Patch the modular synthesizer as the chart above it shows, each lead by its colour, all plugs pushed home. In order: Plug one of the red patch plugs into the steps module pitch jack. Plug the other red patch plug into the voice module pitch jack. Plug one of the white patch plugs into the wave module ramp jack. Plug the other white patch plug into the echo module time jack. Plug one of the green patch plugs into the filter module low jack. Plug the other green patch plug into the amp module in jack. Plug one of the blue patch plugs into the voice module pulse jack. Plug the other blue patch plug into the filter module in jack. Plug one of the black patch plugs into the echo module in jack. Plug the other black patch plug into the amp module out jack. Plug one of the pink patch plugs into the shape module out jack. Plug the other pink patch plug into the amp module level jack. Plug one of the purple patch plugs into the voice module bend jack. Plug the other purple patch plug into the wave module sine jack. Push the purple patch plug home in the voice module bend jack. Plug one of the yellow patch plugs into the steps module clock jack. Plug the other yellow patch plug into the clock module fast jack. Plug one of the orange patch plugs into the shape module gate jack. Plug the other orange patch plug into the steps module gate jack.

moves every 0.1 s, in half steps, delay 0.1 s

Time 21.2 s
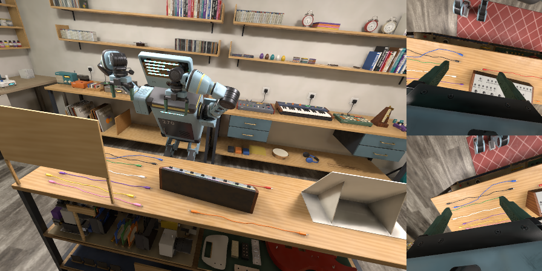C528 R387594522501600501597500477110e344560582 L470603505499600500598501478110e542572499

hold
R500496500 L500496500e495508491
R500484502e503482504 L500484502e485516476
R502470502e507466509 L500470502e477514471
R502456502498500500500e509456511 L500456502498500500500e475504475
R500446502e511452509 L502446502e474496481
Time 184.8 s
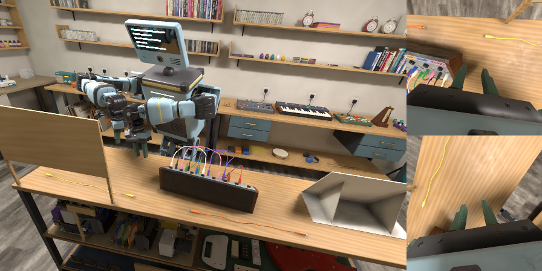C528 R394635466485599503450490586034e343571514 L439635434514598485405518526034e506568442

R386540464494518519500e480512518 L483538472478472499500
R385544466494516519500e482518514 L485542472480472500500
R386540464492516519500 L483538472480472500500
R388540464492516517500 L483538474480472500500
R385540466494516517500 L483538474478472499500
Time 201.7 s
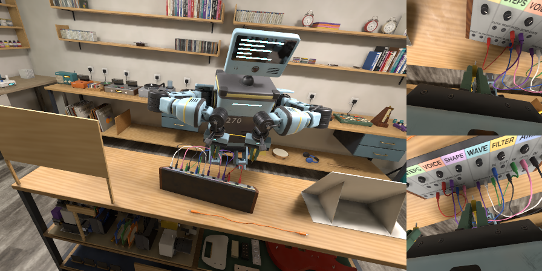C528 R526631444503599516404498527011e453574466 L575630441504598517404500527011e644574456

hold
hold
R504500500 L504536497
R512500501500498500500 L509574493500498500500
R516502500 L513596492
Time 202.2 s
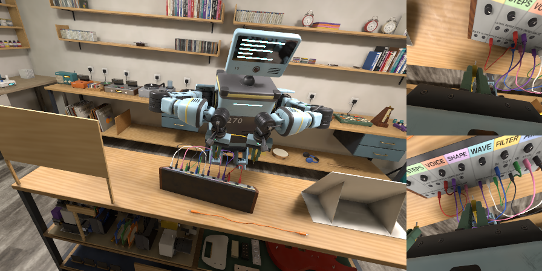C528 R528631444503599516404499527011e455574465 L577635441505598517404500526011e646579456

R516500500 L512598487498498500500e502546498
R510500501 L504582480
L497554477
L496528485
L499508494500500500500
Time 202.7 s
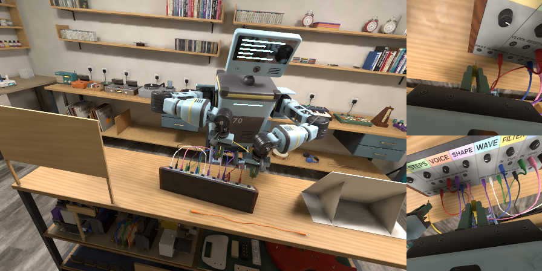C528 R531631444503599516403499526011e457573463 L578655437505599517403500525011e645588456

L500500498
hold
hold
hold
hold
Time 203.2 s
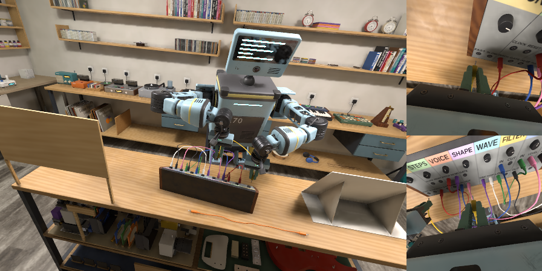C528 R531631444503599516403499526011e457573463 L578656436505599517403500525011e645588456

hold
L493508489
L489516478498498500500
L489524478
L492526481
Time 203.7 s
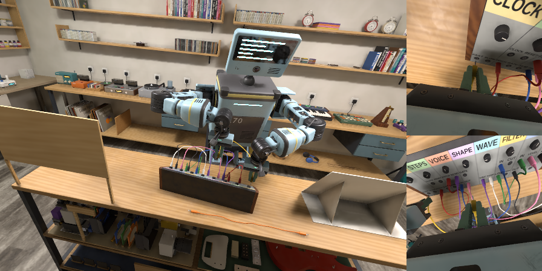C528 R531631444503599516403499526011e457573463 L577658433505599516403501524011e643590456

L496526481
L496524483
L496520485
L497514490496500501500
hold
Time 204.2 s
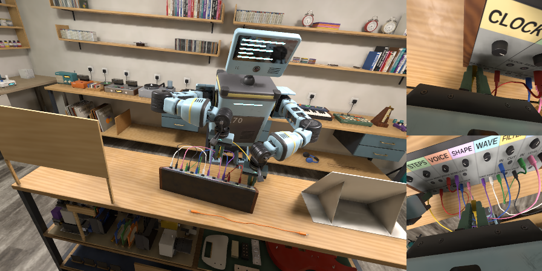C528 R531631445503599516403499526011e457573463 L576662431505598517403501525011e639593456

hold
hold
L499506496
L500500500498500500510
L500498500500500500508
hold
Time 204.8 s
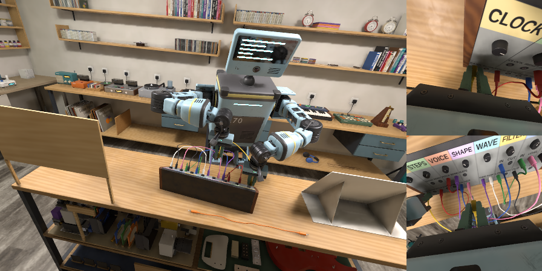C528 R531631444503599517403499526011e457573463 L576662431505598517403501525021e639593455

hold
L502494502
L501464508e510472499
L502428512e516452500
R504500499 L505396509e516440502
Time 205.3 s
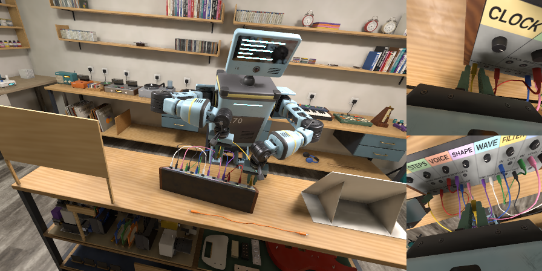C528 R531631444503599517403499526011e457573463 L576656432505599516403501525019e642587455

R516502498 L514386502e520438504
R558506487 L548410486
R602510476e591496445 L584446472
R627516469e614498442 L606466461
R621524469e613508452 L605478463500500500500
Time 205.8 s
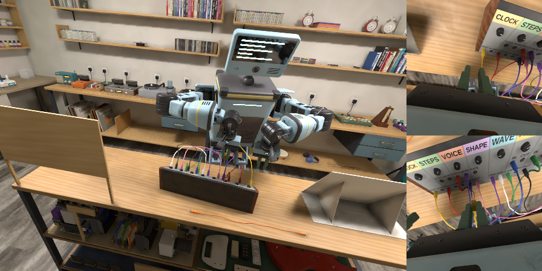C528 R546633440503599517403498526011e474573453 L589633428505599516403501525019e654576458

R578554469e581528468 L582488474
R534580470e542542483 L557494483
R504574468e517540492 L530496490
R494554471e506530497
R494530483e500516498 L502502500
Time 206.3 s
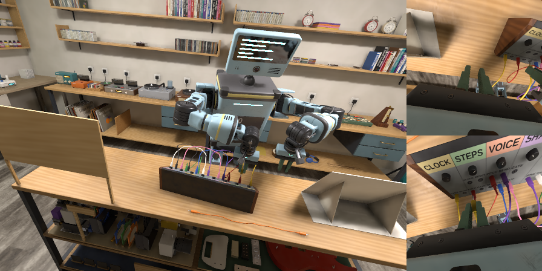C528 R560647433503599517403498526011e486580448 L605631423505599516403501525019e663575461

hold
hold
hold
hold
hold
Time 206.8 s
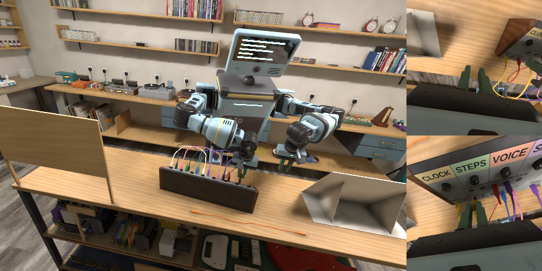C528 R560650431503599516403499526011e486582448 L606631423505599516403501525019e663575461

hold
hold
hold
hold
hold
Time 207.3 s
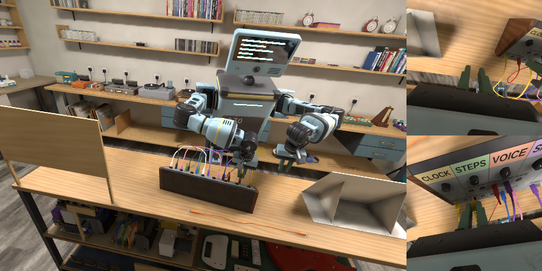C528 R560651431503599516403499526011e486582448 L606631423505599516403501525019e663575461

R499510490500498500500
R498520482
R498526482
R496524483
R496524483
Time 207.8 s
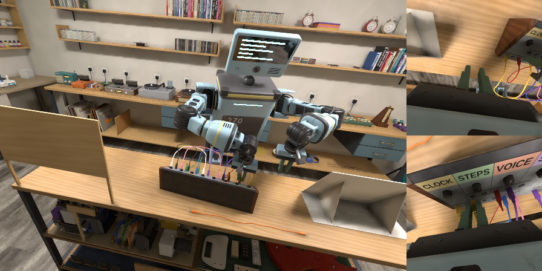C528 R559654428503599517403498525011e487584447 L606631423505599516403501525019e663575461

R496524483498500500500
R496524483
hold
hold
hold
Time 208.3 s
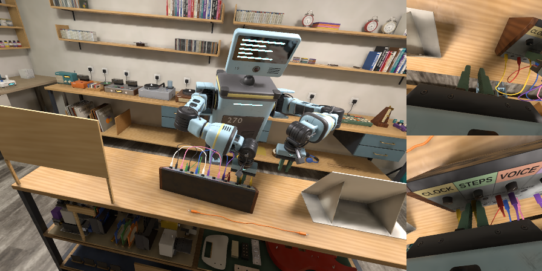C528 R559656427503598518403499524011e488586447 L606631423505599516403501525019e663575461

hold
hold
R499508494
R500502498498502500510
R500500498498500500508
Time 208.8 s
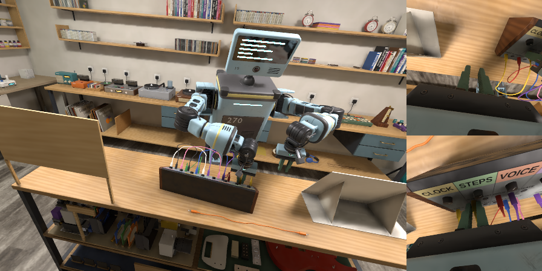C528 R559656427503598518403499525011e488586447 L606631423505599516403501525019e663575461

hold
hold
R502494502
R503468506
R502434512500502500500e496460503 L500502498500498500500
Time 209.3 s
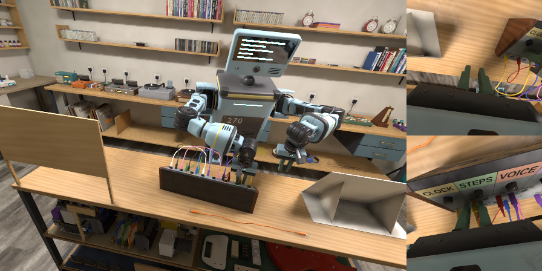C528 R559655427503599517403499525019e487585447 L606631423505599516403501525019e663575461

R501406510498508504500e498442504 L500502498496494500500
R499396506495514509500e505436505 L500502498490490497500
R498418502490526517500e516442504 L502504496483480494500
R493444495485536522515e522446505 L503500490475472491515
R477472487485540526500 L506508481471468490500
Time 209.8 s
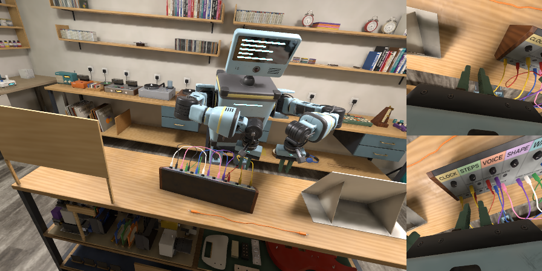C528 R559633428498599512407494536019e488571449 L606631422506599509401505516019e664574462

R463486477483542526500 L512510467469468490500
R442504465483542526500 L518516452471468490500
R425520456483540526500 L524522438471468490500
R410532449483540526500e483500504 L529528427471468490500
R404536446483542526500e486504502 L530528421471468490500
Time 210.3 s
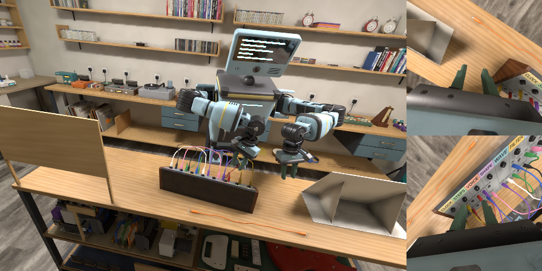C528 R547631421476597501431482570034e489565450 L610635412516598485402514483034e664573462

R402538444483542526500e490508501 L530528419471468490500
R402540444483540526500 L532528419471468490500
R402540446483540526500 L532530421469468490500
R407546450482542528500 L531538427469468488500
R423562458482542528500 L526552437471468490500
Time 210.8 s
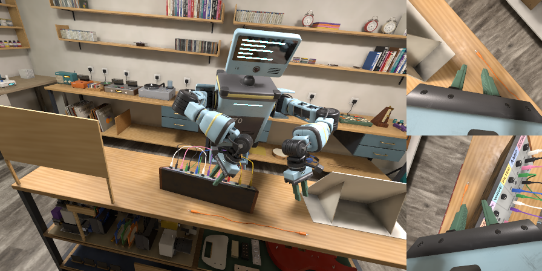C528 R520641406452588500468482593034e486569450 L618642390532589467414513450034e656578459

R439578468483540526500 L522570450471468490500e449546488
R464598481483536524500 L516592472473470491500
R485608494483534522500e562580486 L507602489475474491500
R498596502488528519500 L502592498481480494500
R502568502490518513500 L500568500485486494500
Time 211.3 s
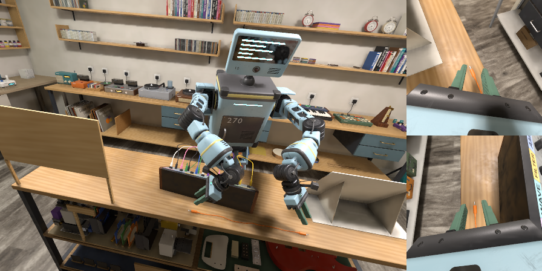C528 R505667400433573510510496599034e499590445 L624666379552574457434503425034e640596456

R500538502495510505500 L500536502490492497500
hold
L500500500
R502500500500498500500
R502502500
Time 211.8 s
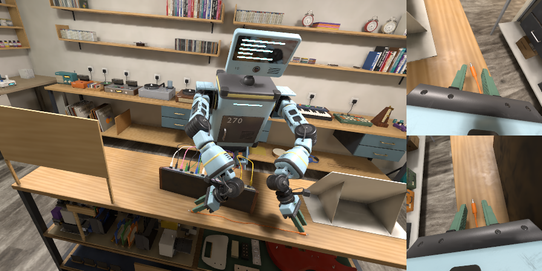C528 R505673400431571512517500599034e502594446 L624672379556570456438499422034e637600456

hold
hold
R497510496500500500484 L503514494502502500493
R495522493 L503526490
R497530496 L501532492500502500500
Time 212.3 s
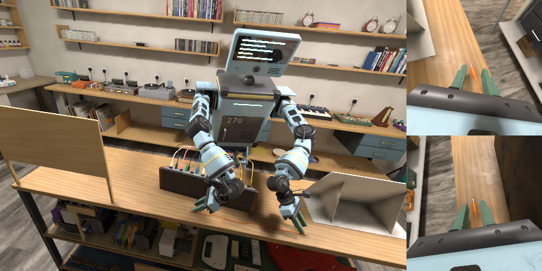C528 R505675399430571511516500599020e503595446 L624674378555571456437500422028e637601457

R498526498 L499526496
R500516500 L498516500
L500504500
hold
R500502500500498500482 L502502500500500500473
